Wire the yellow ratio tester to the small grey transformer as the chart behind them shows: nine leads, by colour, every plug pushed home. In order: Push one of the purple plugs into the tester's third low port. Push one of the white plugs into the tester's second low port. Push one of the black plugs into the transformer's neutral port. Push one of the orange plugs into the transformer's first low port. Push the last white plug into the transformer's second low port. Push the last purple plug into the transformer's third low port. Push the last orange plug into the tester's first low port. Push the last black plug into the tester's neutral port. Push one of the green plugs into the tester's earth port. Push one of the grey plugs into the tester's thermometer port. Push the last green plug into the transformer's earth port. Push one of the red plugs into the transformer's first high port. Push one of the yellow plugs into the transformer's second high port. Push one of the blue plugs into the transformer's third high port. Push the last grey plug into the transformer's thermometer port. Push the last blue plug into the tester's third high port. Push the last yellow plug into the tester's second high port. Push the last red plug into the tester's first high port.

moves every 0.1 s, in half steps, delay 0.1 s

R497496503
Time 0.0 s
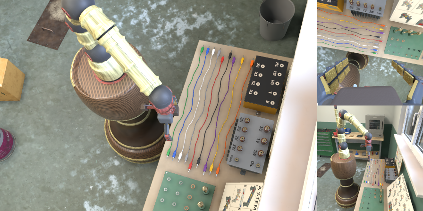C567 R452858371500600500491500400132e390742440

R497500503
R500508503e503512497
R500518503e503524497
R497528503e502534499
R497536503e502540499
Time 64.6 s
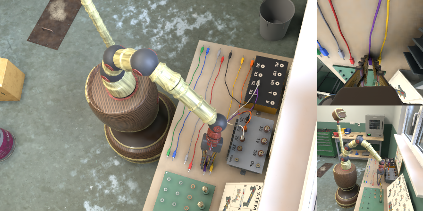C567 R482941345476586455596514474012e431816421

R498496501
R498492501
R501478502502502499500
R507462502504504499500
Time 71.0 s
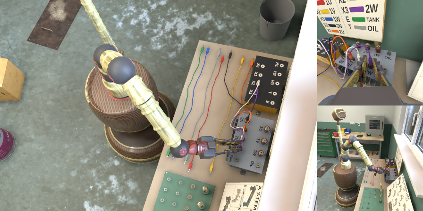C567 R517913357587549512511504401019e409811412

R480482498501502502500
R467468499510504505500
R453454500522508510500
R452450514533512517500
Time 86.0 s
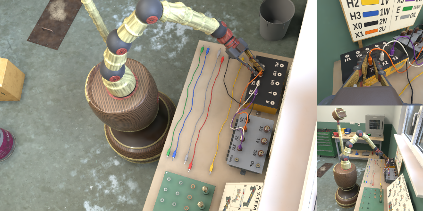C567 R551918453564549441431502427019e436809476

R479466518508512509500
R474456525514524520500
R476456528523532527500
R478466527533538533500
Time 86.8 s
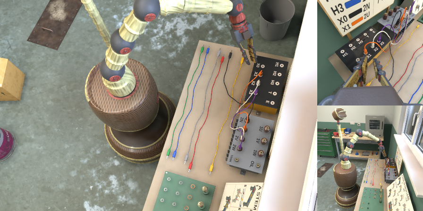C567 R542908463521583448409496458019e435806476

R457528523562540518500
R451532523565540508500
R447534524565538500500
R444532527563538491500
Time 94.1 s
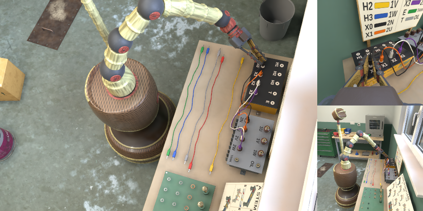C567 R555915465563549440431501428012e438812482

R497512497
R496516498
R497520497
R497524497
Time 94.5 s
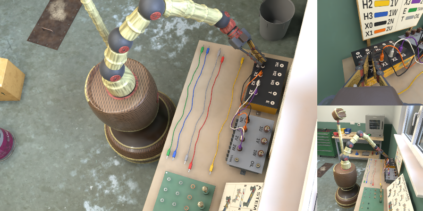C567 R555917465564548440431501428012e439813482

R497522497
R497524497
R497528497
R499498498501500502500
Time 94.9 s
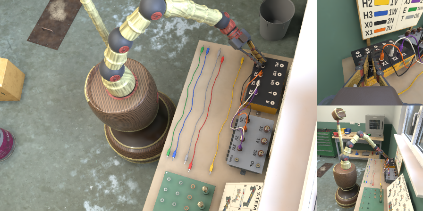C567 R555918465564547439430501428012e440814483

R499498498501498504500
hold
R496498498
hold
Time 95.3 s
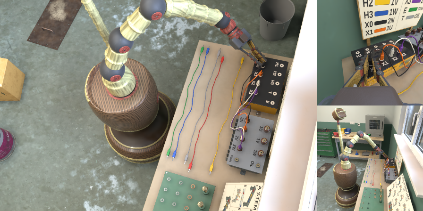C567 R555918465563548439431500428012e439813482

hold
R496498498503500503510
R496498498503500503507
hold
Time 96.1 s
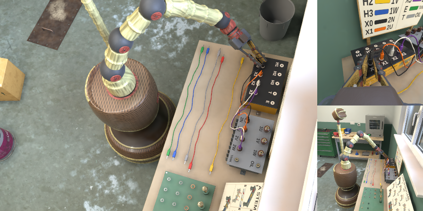C567 R555919465563549440431500428019e439813482

R496494498
R494492502
R489484509501502502500
R480474517505506506500
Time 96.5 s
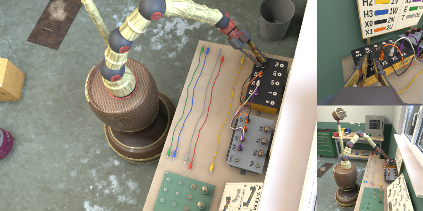C567 R554918465563549440431500428019e438812482

R472460526511512517500
R463452534519520526500
R456456535530528535500
R448472531539534543500
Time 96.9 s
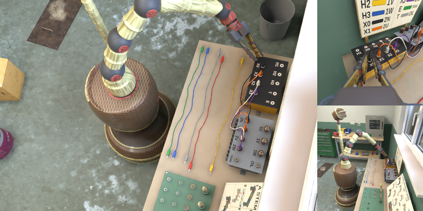C567 R549911471552560439425498434019e433808483

R438492526547534544500
R428508524552534540500
R417516520557534533500
R413520518559534526500
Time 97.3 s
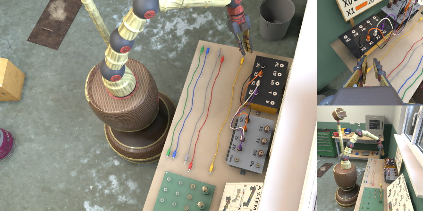C567 R536909477516588456413492452019e433806479

R409524517558534519500
R406528516557536512500
R403528519556538505500
R399528520554538499500
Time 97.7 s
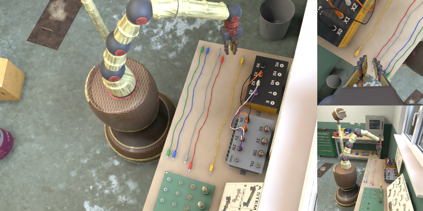C567 R517915482497600495404496472019e426800469

R396528523550540491500
R393530525545544488500
R395532528540544485500
R404534529531542484500
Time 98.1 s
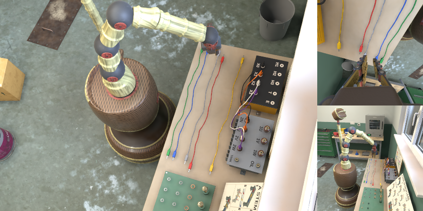C567 R496922487507595531400506502019e408793461

R424540525521536488500
R449544520514526491500
R475540514507514496500
R494530508
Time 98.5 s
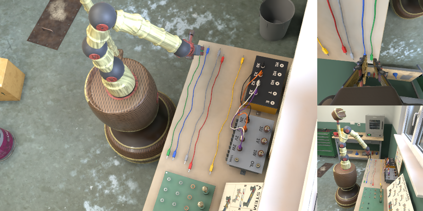C567 R480931493526586543405514529019e394792461

R500518503
R499506498502500499500
R496498498
hold
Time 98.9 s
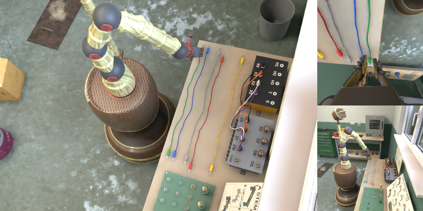C567 R480936495527586544406514531019e397793461

hold
hold
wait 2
R500498500
R502502506
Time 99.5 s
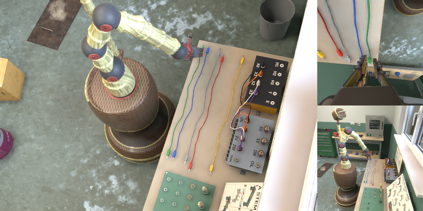C567 R479935495528586544406514531019e397794461

R507508515
R511514522498502501500
R510518521
R506518513500500500481e532510507
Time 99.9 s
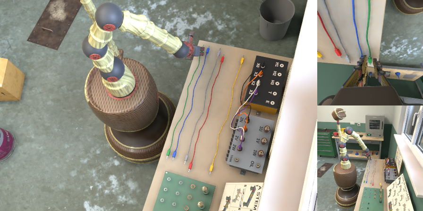C567 R481938498527586543406514532019e400795462

R501512504e524508503
R501504502e514506501
Re507504499
hold
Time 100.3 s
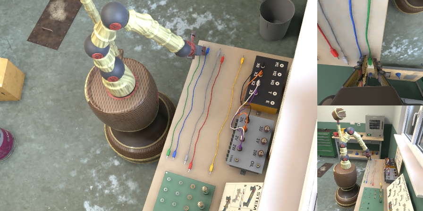C567 R482941500527586543406514532019e404796463

hold
hold
hold
hold
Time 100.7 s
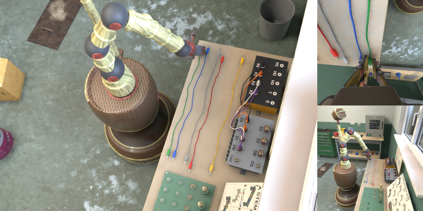C567 R482941500527586543406514532012e404796463

R499496498
R497490497
R499476496
R504462492497496500500
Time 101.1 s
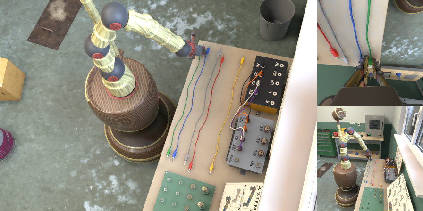C567 R482941500527586543406514532012e404796463

R521448475491488502500
R542438454488480505500
R565436432480470507500
R581438416471466506500
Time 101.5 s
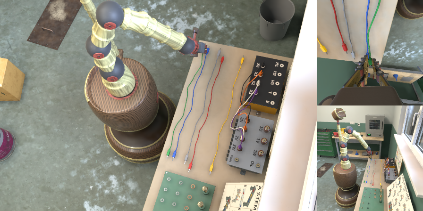C567 R487930495523588541404514523012e401792462

R587438408464466507500
R587436408460466505500
R588436409456468503500
R587438414453470500500
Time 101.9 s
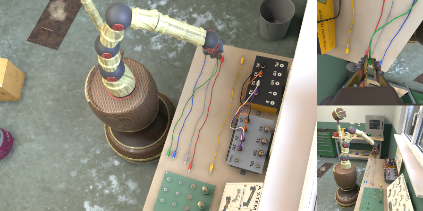C567 R505917476510597523401511495012e411793460

R585438418449472496500
R582440417448474491500
R579444417446476488500
R578450418446476486500
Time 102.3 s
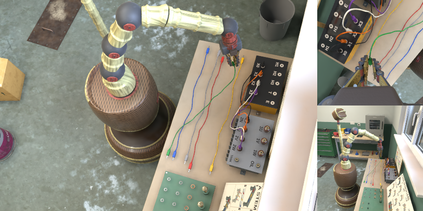C567 R524905458510599490404506471012e420796461

R578464418443476483500
R577480414442478478500
R577496411444478474500
R575504413446476470500
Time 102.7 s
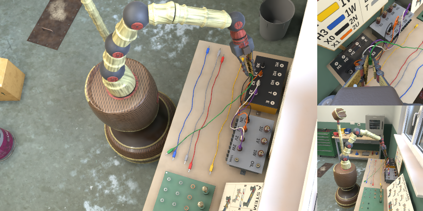C567 R540898440525586454411501454012e426800464

R569514418451476470500
R559522427458476472500
R546536443472482479500
R533548459483490486500
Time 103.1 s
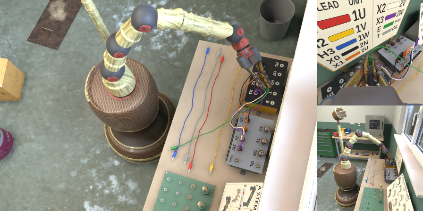C567 R556900422548558435420500441012e433805463

R519544473
R510536484
R504518492500498500500
R499508496500498500500
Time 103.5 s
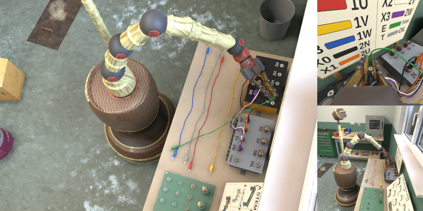C567 R562910416554550432422500437012e440811461

hold
hold
hold
hold
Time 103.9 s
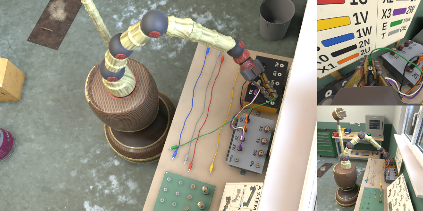C567 R562911415555550433423500437012e441812461

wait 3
R497498497497500497500
R496502498492500491500
R496508501490500488500
R497508503491500489500
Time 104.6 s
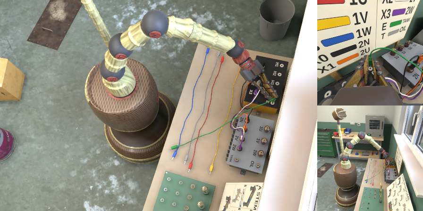C567 R562911415556547432423500437012e442813461

R498506501495500494500
R497508500
R499508498
R499510498
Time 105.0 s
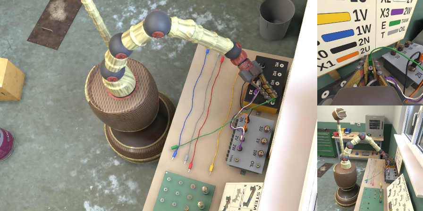C567 R561914416558541430423502437012e443815462

R497510500
R496512498
R497512497
R497514497
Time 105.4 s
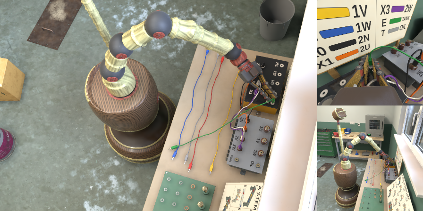C567 R562915416558541430423502437012e445816462

R497518497
R497514497
R497518497
R497520497
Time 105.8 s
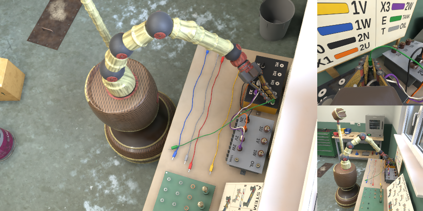C567 R562917416558540429423502437012e446817462

R497524497
R497526497
R497524497
R497530497
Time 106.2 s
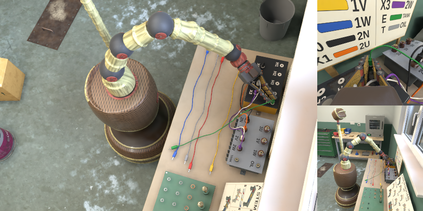C567 R562918416558540429422502437012e447818462

R499498498500500500500
R497498497503500503500
hold
hold
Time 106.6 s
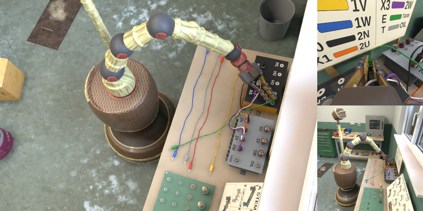C567 R562918416558540429422501437012e446818462

hold
hold
R496496498500500500500
hold
hold
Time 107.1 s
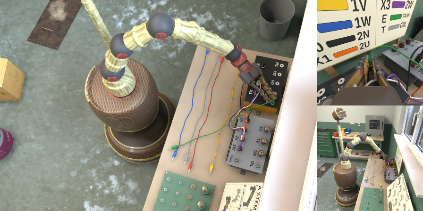C567 R562918416558540429422502437012e446818462

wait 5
R497496500500500500510
R497496500500500500507
hold
hold
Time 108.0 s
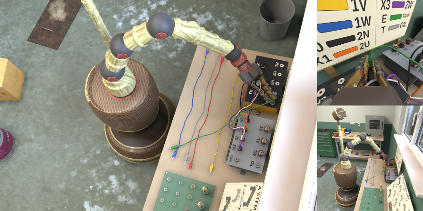C567 R562918416558540429422501437013e446818462

R497496497
hold
R494498500503498500500
R490490506
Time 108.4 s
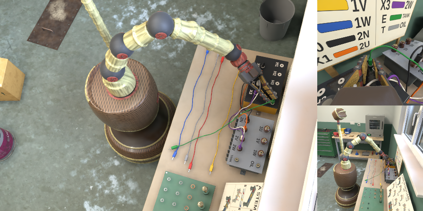C567 R562918416558540429422501437019e446818462

R485476513504502502500
R483452520511510509500
R479426525520518517500
R476420531531526521500
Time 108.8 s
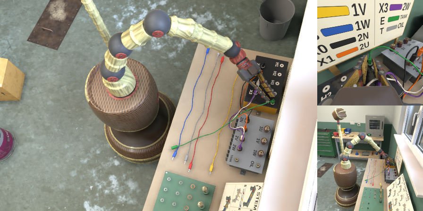C567 R559914418555545429421501439019e442814463

R473436536541530523500
R469458544546530527500
R456484556553532526500
R440510569561534522500
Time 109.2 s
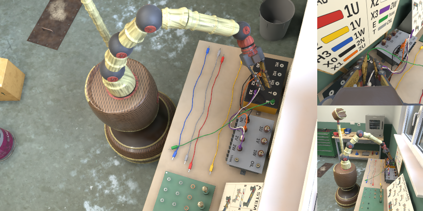C567 R553901427531571436410501457019e437807464

R431524577562534518500
R427530578563532512500
R423536579563532507500
R420538578564534501500
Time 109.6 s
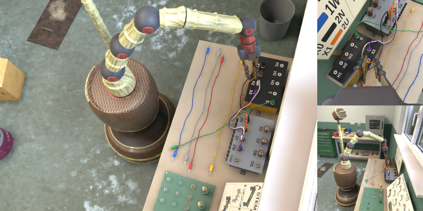C567 R540906443509595469402503481019e434805461

R417540581560536496500
R414540584555538490500
R411542586551540486500
R409542588548540483500
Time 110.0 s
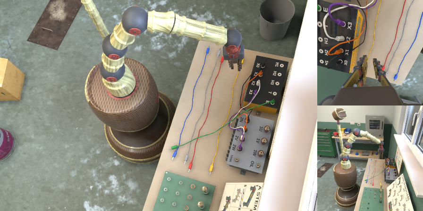C567 R522915461510599509401509509019e422798458

R412544588543542482500
R421546583537542485500
R439550570527534488500
R459550551516526491500
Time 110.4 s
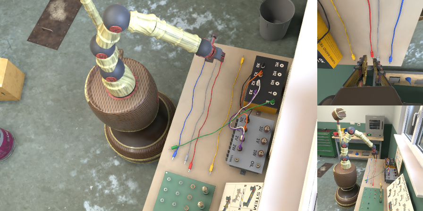C567 R504925481529590533410514542019e406794459

R481544530509514495500
R495532512
R500516503503502500500
R499504498
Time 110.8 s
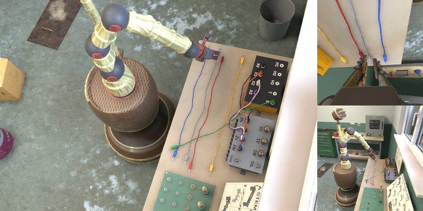C567 R500934488537586535416514553019e406796461

R499498498
hold
hold
R498500501499500498500
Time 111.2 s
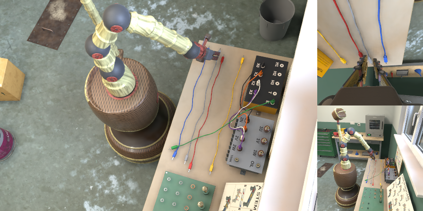C567 R500935488537586536417514554019e406797461

R501502504497500497500
R507508515495498491500
R512516521492498488500
R511520517495500491500
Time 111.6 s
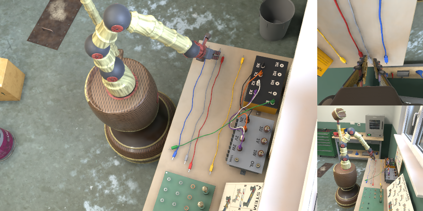C567 R501937490540585534417517553019e407798462

R509518511498500494481
R505512503
R500504500
R499500498
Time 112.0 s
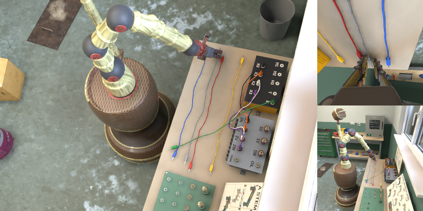C567 R504941493543584532418523552019e409801464

hold
hold
hold
hold
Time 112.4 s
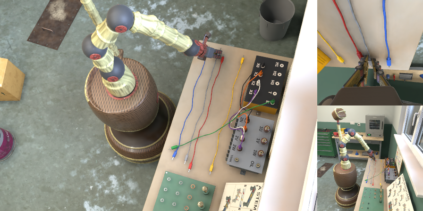C567 R504941493544584532418523552012e409802464

hold
R497496500
R497494500
R497478497498498501500
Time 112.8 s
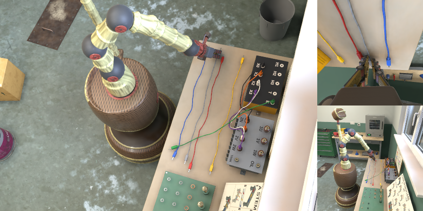C567 R504941493544584532418523552009e408802464

R502460493498494501500
R517444477493484501500
R535436460487472503500
R553434442481462506500
